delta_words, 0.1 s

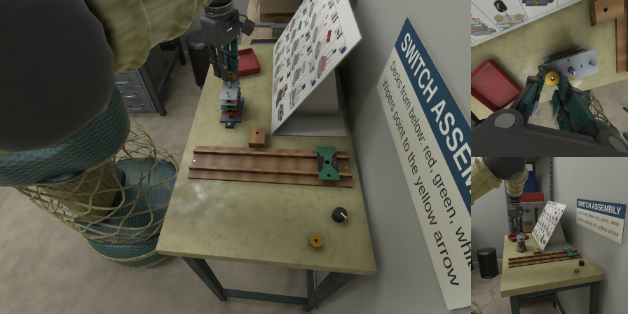R -61 414 607, -1 100 0, -67 -1 -75, 24. Camera 521, -7 80 60, 100 8 0

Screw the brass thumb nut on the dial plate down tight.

R right 7 away 5 cw 27 close 9
